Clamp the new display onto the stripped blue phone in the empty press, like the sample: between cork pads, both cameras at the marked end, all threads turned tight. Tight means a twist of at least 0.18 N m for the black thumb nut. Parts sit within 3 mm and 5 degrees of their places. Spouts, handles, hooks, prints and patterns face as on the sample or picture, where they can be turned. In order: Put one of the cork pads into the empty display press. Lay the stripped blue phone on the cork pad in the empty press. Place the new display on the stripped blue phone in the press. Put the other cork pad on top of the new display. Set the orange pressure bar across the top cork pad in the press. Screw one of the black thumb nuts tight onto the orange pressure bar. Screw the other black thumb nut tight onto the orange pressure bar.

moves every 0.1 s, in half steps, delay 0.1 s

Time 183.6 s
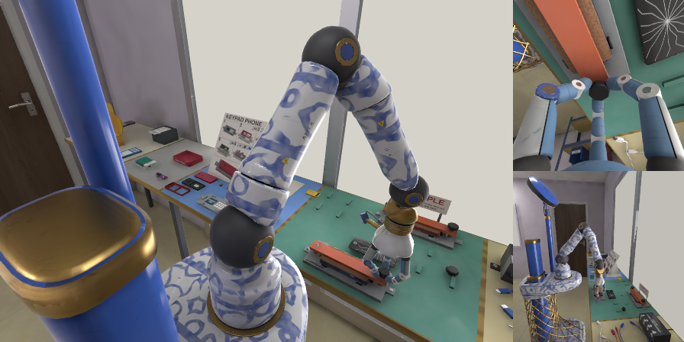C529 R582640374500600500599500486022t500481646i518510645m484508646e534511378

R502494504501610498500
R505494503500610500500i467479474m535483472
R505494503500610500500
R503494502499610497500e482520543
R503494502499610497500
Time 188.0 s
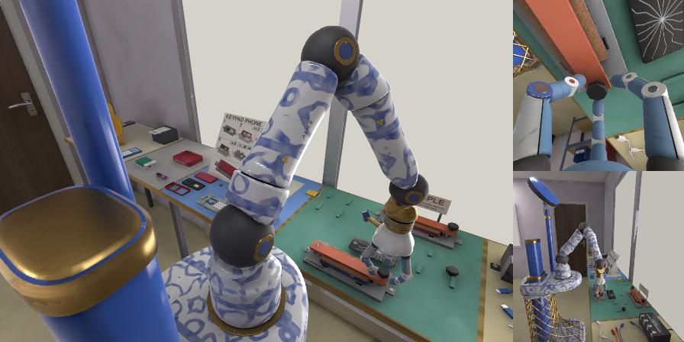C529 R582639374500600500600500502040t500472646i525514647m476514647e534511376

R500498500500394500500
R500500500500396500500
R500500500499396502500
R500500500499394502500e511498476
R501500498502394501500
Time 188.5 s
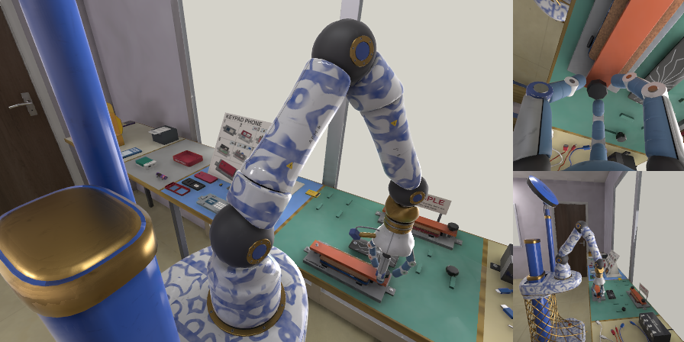C529 R582639374500600500555500584040t500472646i525514647m476514647e537509368

R500500500502394501500
R500500500500396500500
R500500500500396500500
R500500500500396500500
R500500500500396500500
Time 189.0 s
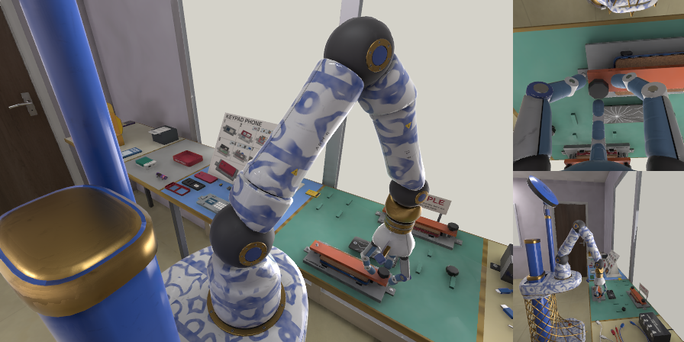C529 R582639374500600500460500592040t500472646i525514647m476514647e540508360

R500500500500394500500e507502478
R498500499500394500500
R498498499500394500500
R500498500500394500500
R500500500499402502500
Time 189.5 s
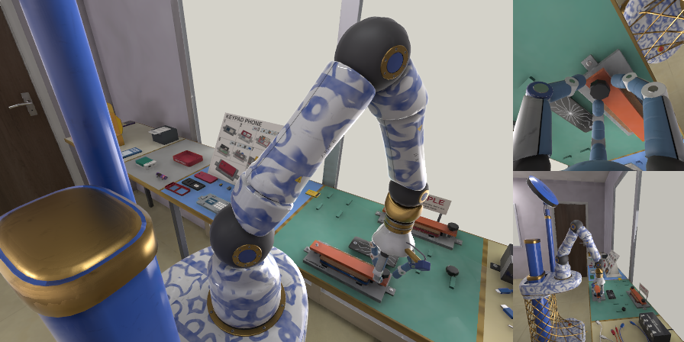C529 R582639374500600500402500518040t500472646i525514647m476514647e543509353

R500500500500438500500
R500500500
hold
hold
R500500500500504500500t500505500i495497500m505498500
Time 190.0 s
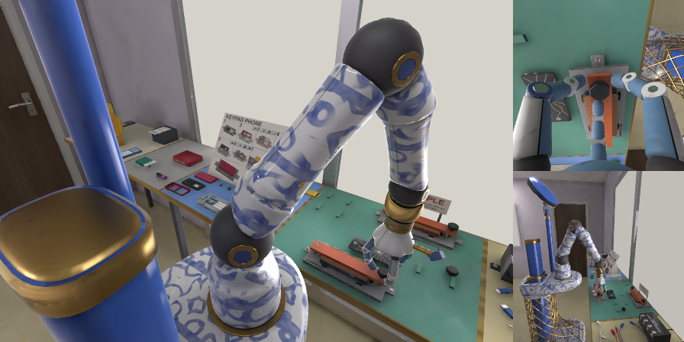C529 R582639374500600500404500471040t500472646i525514647m476514647e544509349

R500500500500510500500
R500500500500522500500m505498500
R500500500500538500500t500505500i495497500m505497500
R500500500500568500500i495497500m504497500
R500500500500594500500t500504500i499500500m505497500
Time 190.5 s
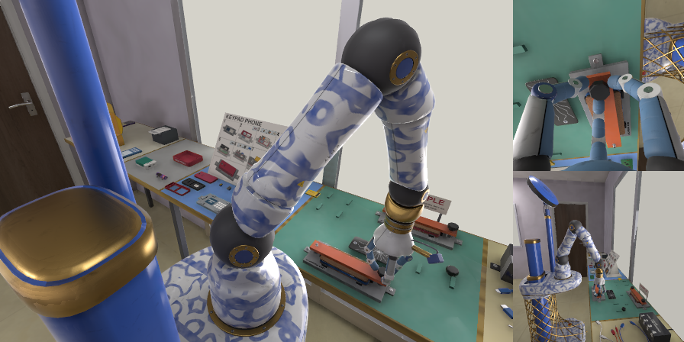C529 R582639374500600500401500487029t500477646i520511647m481512647e544509350

R500498500500608500500m500499499
R502500501500610500500t500511495i483492491m515491492
R500500500500610500500t500522488i468484480m528483481
R499498502500608500500t500530481i460479468m536478470
R499498502500610500500
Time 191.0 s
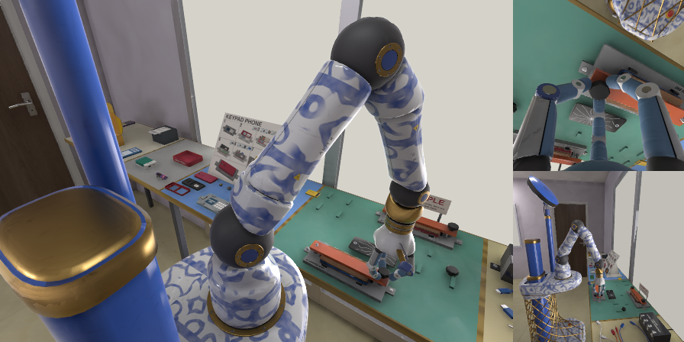C529 R582640374500600500432500573024t500481646i519509647m484510646e541508357

R501498503500608500500i462482470
R501496503500610500500
R501496503500610500500m534479472
R501496503500610500500
R501496503500610500500
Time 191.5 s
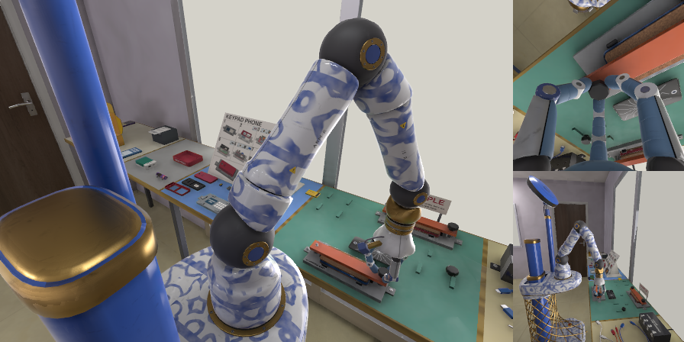C529 R582640374500600500528500596022t500481646i519507646m484510646e539509365

R501496503500608500500
R502496504498608499500
R502496504498610499500
R502496504501610498500e484506540
R502496504501608498500
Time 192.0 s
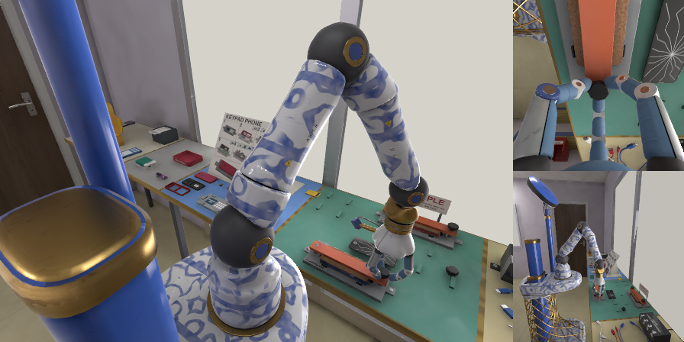C529 R582640374500600500596500526022t500481646i518508646m484509646e536510373

R502496504500610500500
R503496502500610500500
R503496502501608498500
R503494502501610498500
R503494502500610500500
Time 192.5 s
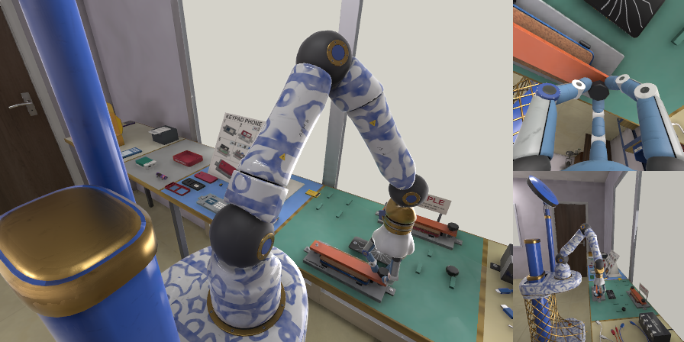C529 R582640374500600500573500432022t500481646i518508646m483509646e532513383

R503494502500610500500i463482471m536480471
R502494501498610499500
R502494501498608499500
R502494501501610498500
R502494501501610498500e482526538
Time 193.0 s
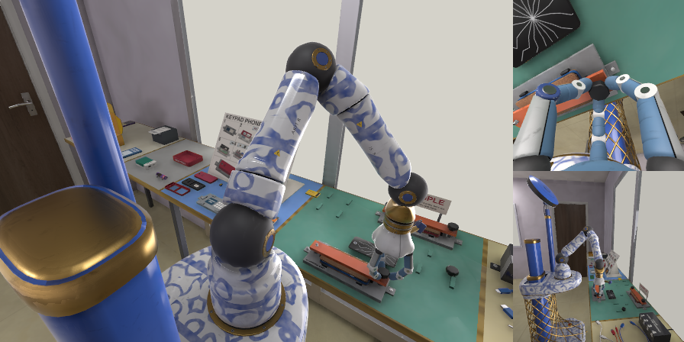C529 R582640374500600499480499402022t500482646i518509646m483510646e528518393

R502494501500608500500
R502494501500608500500
R500494500501602498500
R500494500500566500500
R500494500500524500500
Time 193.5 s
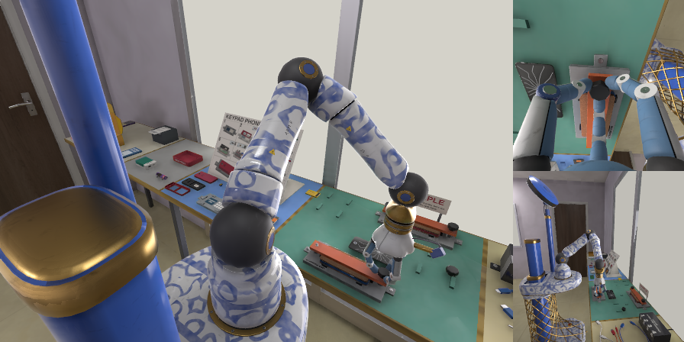C529 R582640374500600500407500464022t500482645i518509647m484511646e525526402

hold
hold
R500500500500500500500
hold
Rm535478470
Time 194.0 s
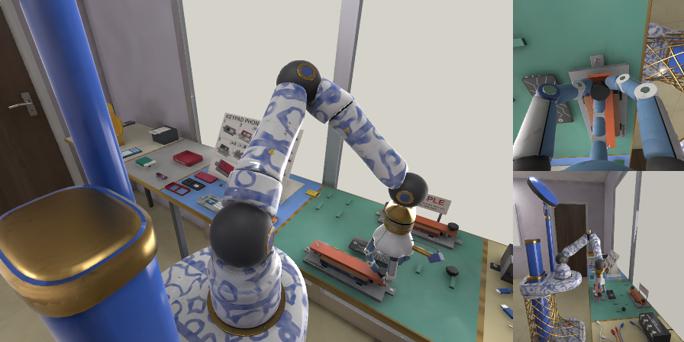C529 R582640374500600500403500475022t500482645i518509646m484511646e525527403

hold
R500500500500500500500
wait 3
R500496500500490500500t500520489i471487482m526483482
R499492502500480500500t500506497i490496496m509494496
R499494502500476500500t500499500i501500500m500501500
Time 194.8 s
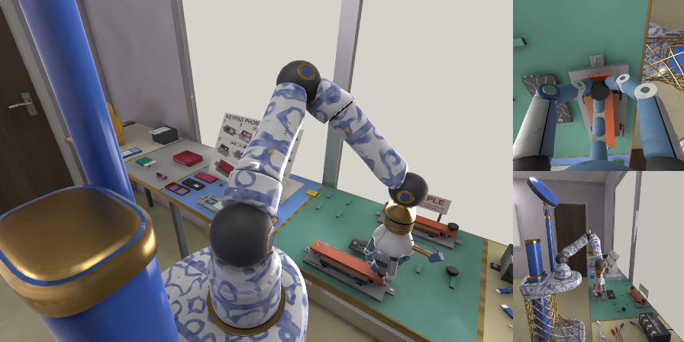C529 R582640374500600500404500473022t500482645i518509647m484511646e525526403

R500494500500470500500t500499500m499501500
R500496500500454500500t500499500i501500500
R500498500500438500500t500498499i501500499m499501499
R498498499500418500500t500494500i505502499m495503499
R499498497500402500500t500493500i505503499m493503499
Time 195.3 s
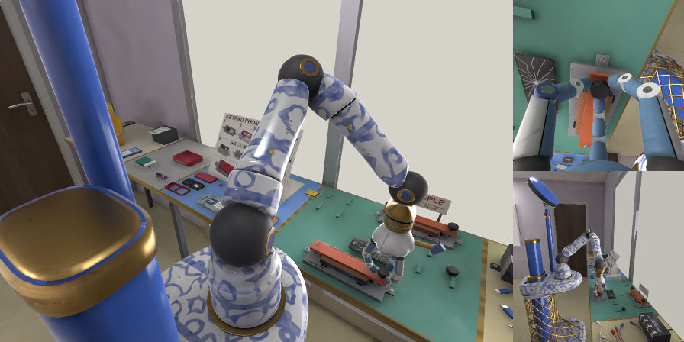C529 R582639374500600500420500440028t500479646i521511647m481512647e526523400

R499500497500396500500i503503500
R500500500500396500500t500497501m497501500e511480469
R500498500500394500500m500500501
R500498500500394500500
R500500500500394500500
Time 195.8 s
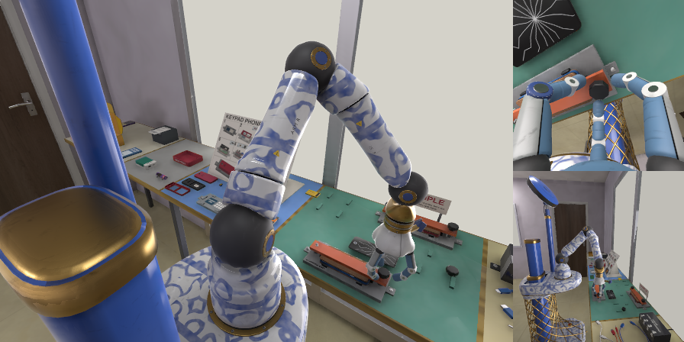C529 R582639374500600500501500400041t500472647i525514647m475515646e529517390

R500500500499396502500
R500498500499394502500
R500498500500394500500
R498500499500396500500
R500500500500396500500
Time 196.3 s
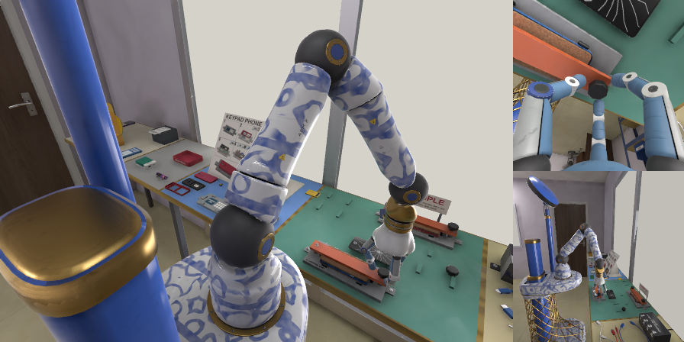C529 R582639374500600500584500446040t500472647i525514647m476514647e532512381

R501498498502394501500
R501498498501396503500
R500500500500396500500
R499500502500396500500
R498498499500396500500
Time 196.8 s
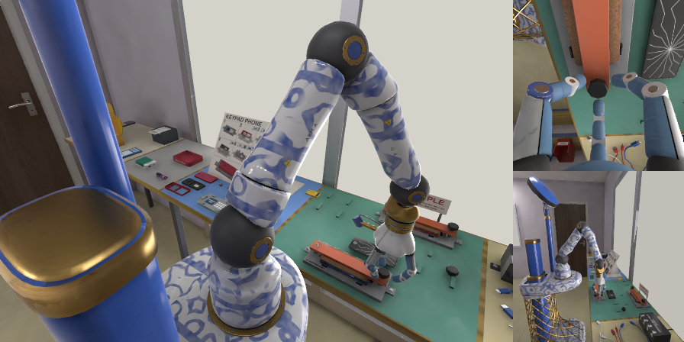C529 R582639374500600500592500540040t500472647i525514647m476514647e536509371

R501498498500394500500e510496478
R500500500500394500500
R500500500499396502500
R500500500499396502500
R500498500500394500500
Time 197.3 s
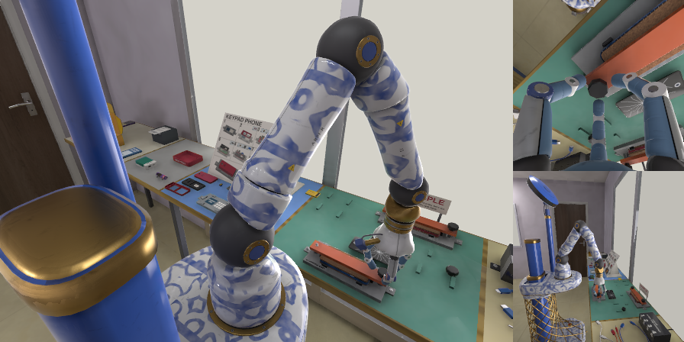C529 R582639374500600500518500598040t500472647i525514647m476514647e538508364

R500498500500394500500
R498500499502396501500
R500500500502396501500
R500500500500396500500
R500498500500394500500
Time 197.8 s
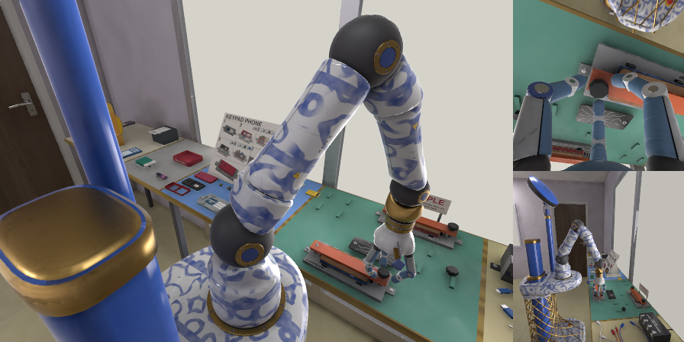C529 R582639374500600500428500569040t500472647i525514647m476514647e541508356

R500500500500394500500
R501500498500396500500
R498500499500402500500
R498500499500438500500
R500500500
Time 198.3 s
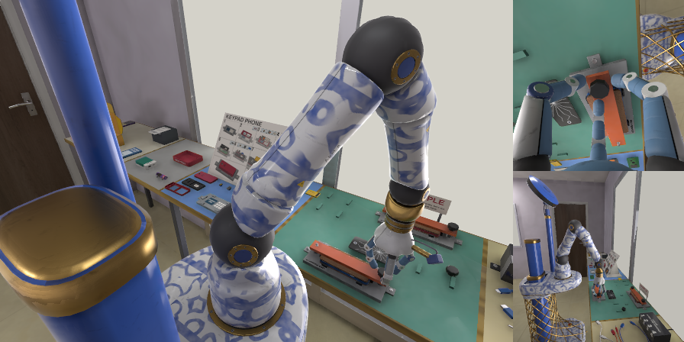C529 R582639374500600500402500481040t500472647i525514647m476514647e544509348

hold
hold
R500498500502504501500t500503500i497499500m503498500
R500498500500508500500t500505500i495498500m505497500
R500500500500522500500t500505500
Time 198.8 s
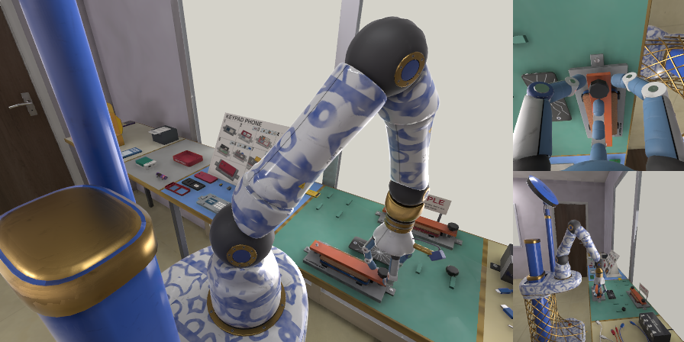C529 R582638374500600500404500472040t500473647i525514647m476514647e544509347

R500500500500538500500t500505500i495497500m505497500e494498517
R500500500500568500500t500505500i495497500m505497500
R500500500500594500500t500505500i495497500m501499500
R500500500500606500500t500501500i499499500m502498499
R500500500500608500500t500512494i484492492m516490491
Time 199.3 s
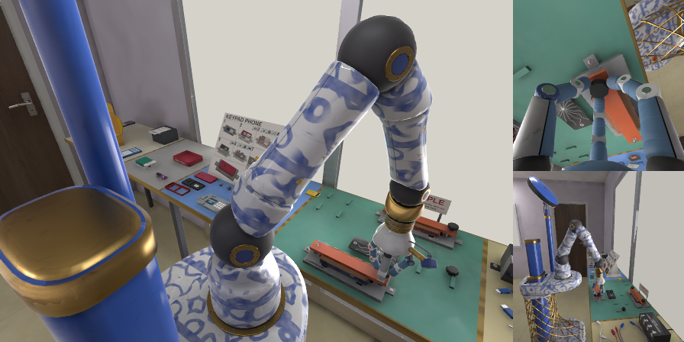C529 R582639374500600500402500521027t500479647i519510647m482512648e543508352

R500500500498610499500t500523487i471484480m530482479
R500500500498612499500t500531480i463479469m537477469
R500500500500610500500t500529481i463480470m536478470
R500500500500608500500m535478471
R500498500500608500500t500528482
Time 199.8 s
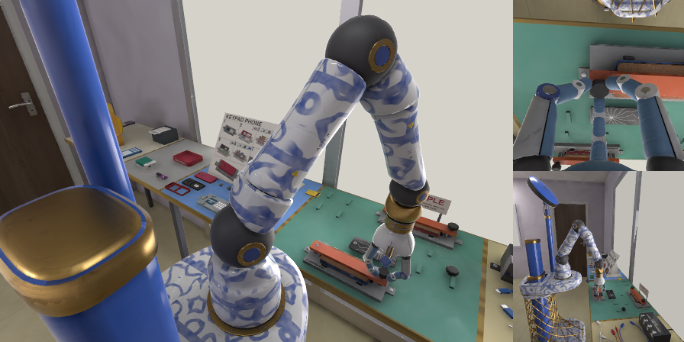C529 R582639374500600500467500594022t500482646i518509646m484511646e540508360

R499498502500610500500
R499498502500610500500
R500500500500608500500e487504539
R502500501500608500500
R502500501498610499500
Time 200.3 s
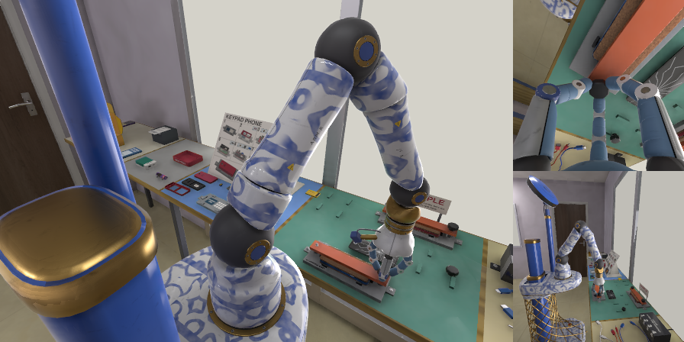C529 R582639374500600501563500578022t500482646i518509646m484511646e537509368

R502500501498608499500
R502500501500608500500
R502500501500610500500
R502500501500610500500
R502500501500610500500
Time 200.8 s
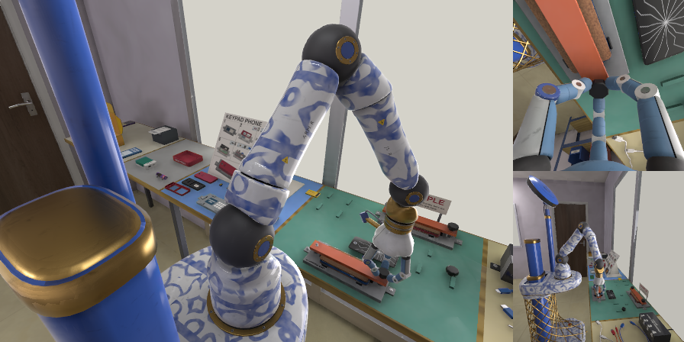C529 R582639374500600500599500487022t500481646i518509646m484510646e534511377

R502500501500610500500
R502500501498610499500
R503500499498608499500
R501500498500610500500
R501500498500608500500
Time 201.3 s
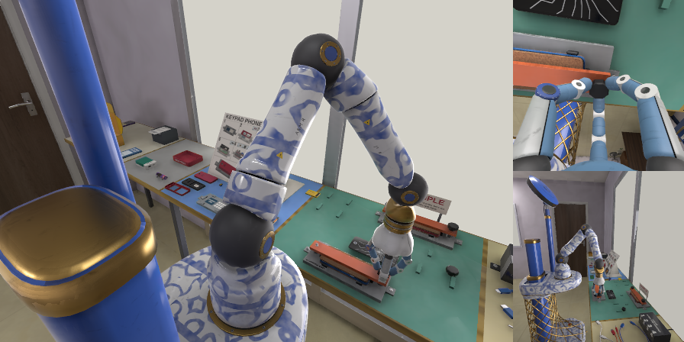C529 R582639374500600500540500408022t500481646i517509646m484510646e530514386

R501500498500608500500e484526542
R500500500500610500500
R500500500500610500500
R501500498500610500500
R501500498498610499500
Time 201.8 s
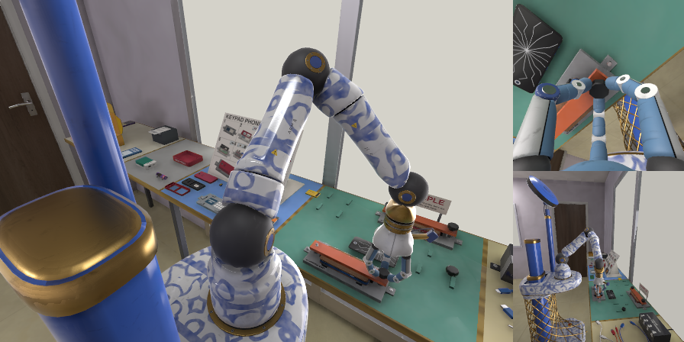C529 R582639374500600500443500418022t500482645i518509646m484510646e527521397

R500500500500602500500
R500500500500564500500i463482471m535479472
R500500500500524500500
Rt500526484i465483473m532480475
Rt500521489i471486481m526483482
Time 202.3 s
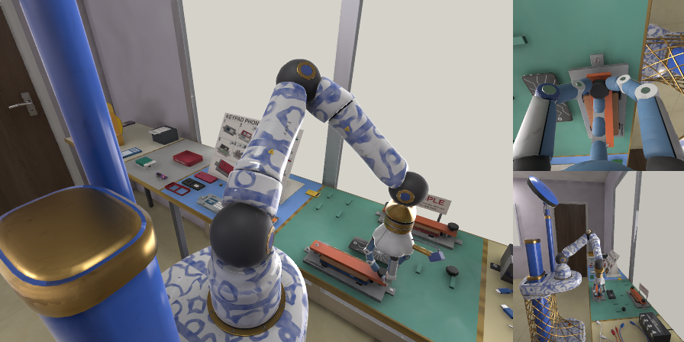C529 R582640374500600500404500474022t500482645i517510646m484510646e525526403

R498500499500498500500t500515492i478490487m520487488
R500500500500492500500t500506498i492496497m507495497
R500500500500484500500t500500499i500500501m500501500
R500500500500478500500t500499500i501500500m500501500
R500502500500472500500t500499500i501500500m500501500
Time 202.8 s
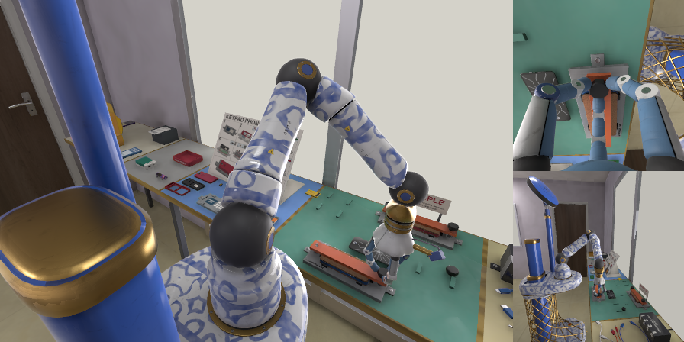C529 R582639374500600500405500468025t500480646i518510647m482511647e525525402

R500502500500456500500t500499499i502501499m499501499
R500500500500440500500t500495500i505503500m495503500e506488487
R500500500500420500500t500492500i506503500m494504500
R500500500500404500500m495503500
R499500497500396500500t500497501i502501500m498501500
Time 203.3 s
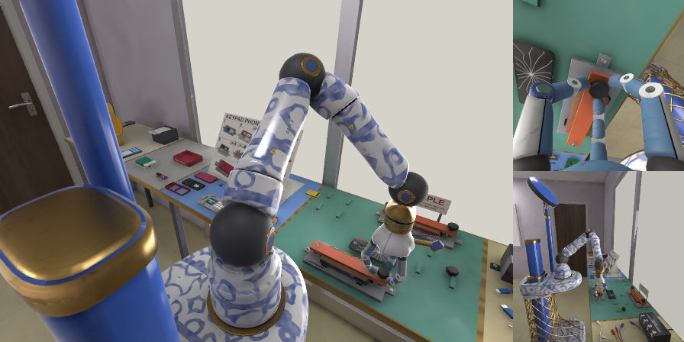C529 R582640374500600500431500427035t500475646i523513647m478513646e526522398

R501500498500396500500
R500500500500394500500
R500498500500396500500
R500498500500394500500
R500500500500394500500
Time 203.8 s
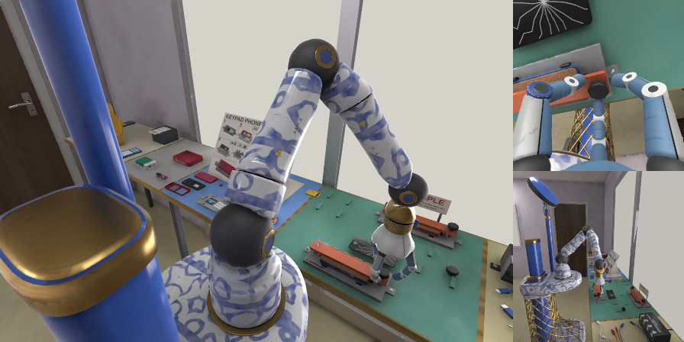C529 R582640374500600500521500402041t500472647i525514647m476514646e530515388

R500500500500396500500
R501500498500396500500e511488469
R501500498500394500500
R500500500499394502500
R500498500499394502500
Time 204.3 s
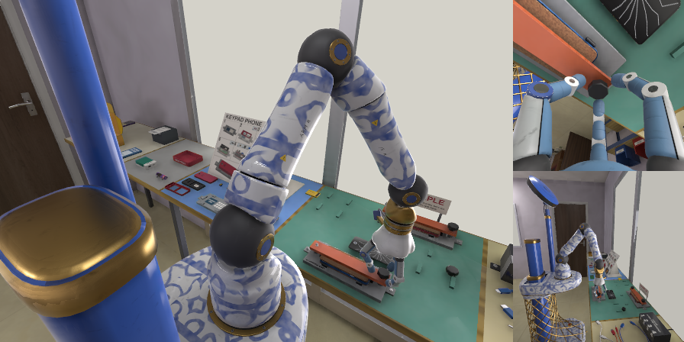C529 R582640374501600500593499463041t500472647i525514647m476514646e533512379

R500500500502396501500
R500500500502396501500
R500500500500396500500
R500500500500396500500
R500500500500396500500
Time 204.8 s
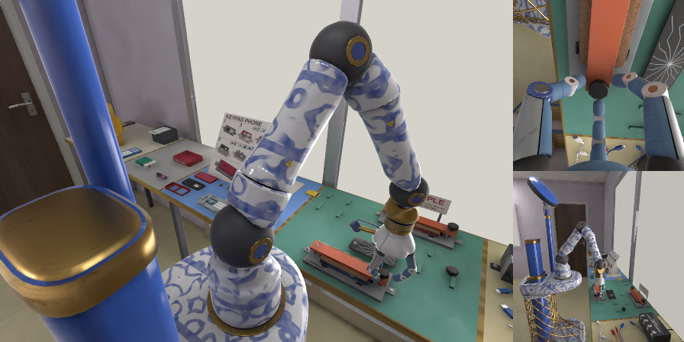C529 R582640374500600500582500557041t500472647i525514647m476514646e537509370

R500500500500394500500
R500500500499394502500
R500500500499394502500
R500500500500394500500e508498477
R500498500502394501500
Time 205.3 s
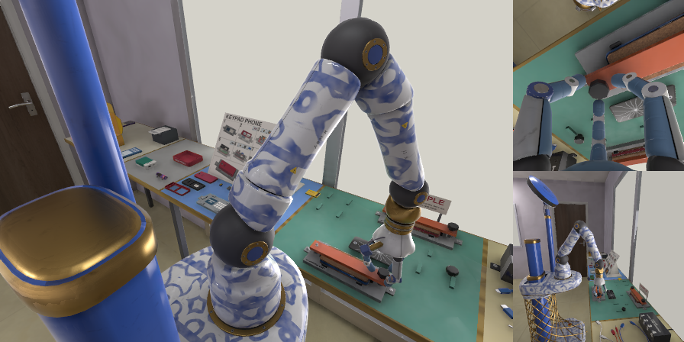C529 R582640374500600500498500600041t500472647i525514647m476514646e540509362

R500498500500396500500
R500500500500396500500
R498500499500396500500
R500500500500394500500
R500500500500394500500
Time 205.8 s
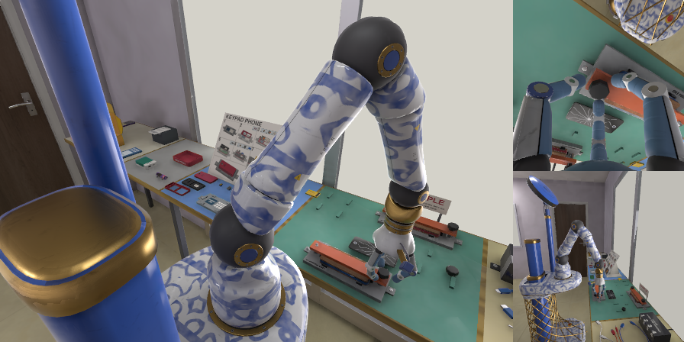C529 R582640374500600500416500555041t500472647i525514647m476514646e542508355

R500500500502394501500
R500500500501402503500
R500500500500440500500
R500500500500478500500
hold
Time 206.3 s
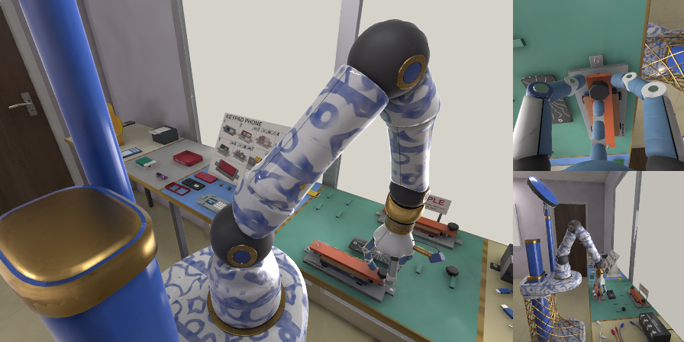C529 R582640374500600500404500473041t500472647i525514647m476514646e545510348

hold
R500500500500502500500t500503500i497499500m502499500
R500500500500504500500t500505500i495498500m504497500
R500500500500506500500t500505500
R500500500500506500500t500505500i495497500m504497500
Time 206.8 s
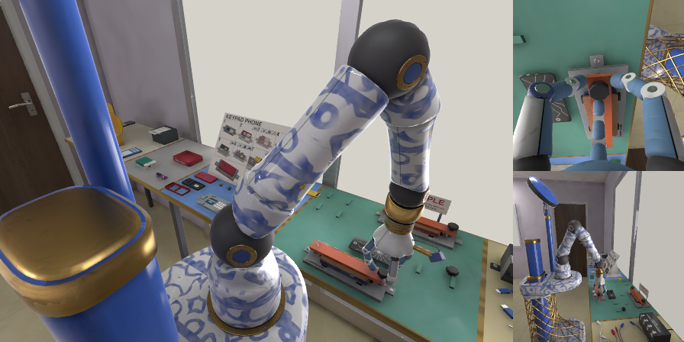C529 R582640374500600500404500472037t500474647i523513647m477513646e545510348

R500500500500512500500t500505500i495497500m504498500
R500500500500524500500t500505500m504498500e493496514
R500498500500558500500t500505500i499500500m499500500
R500498500498590499500t500506497i491495496m508495496
R500500500498606499500t500518491i476487486m522486487
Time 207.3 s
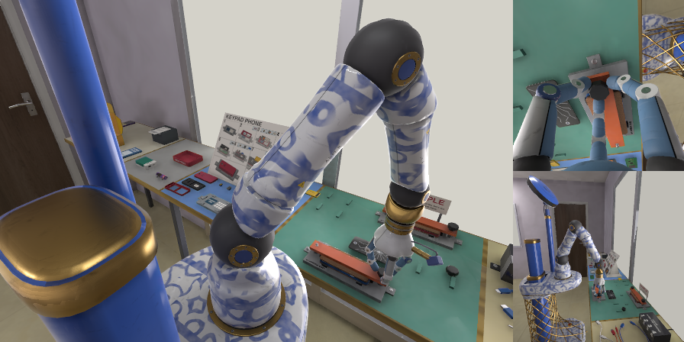C529 R582640374499600500400499496027t500480647i519511647m481512647e544509350

R499500502500606500500t500527483i465480473m534480475
R500498500500588500500t500530481i462480469m535479472
R500498500500568500500t500529481
R500498500500560500500
R500498500498558499500m533479473
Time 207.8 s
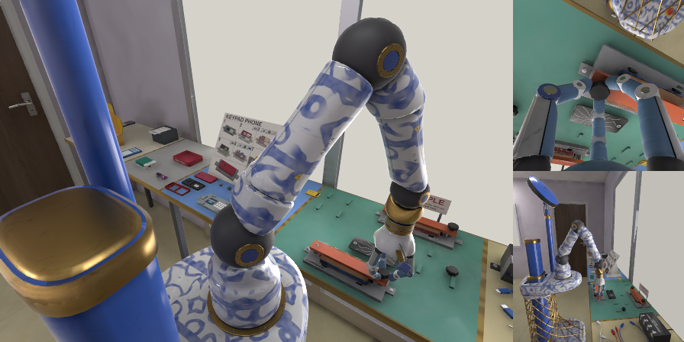C529 R582640374499600500431500572022t500482646i518509646m484511646e542509357

R499498502498556499500t500528482
R499496502500556500500
R500496500500558500500
R500498500500558500500
R499496502500558500500i460484469m530476473
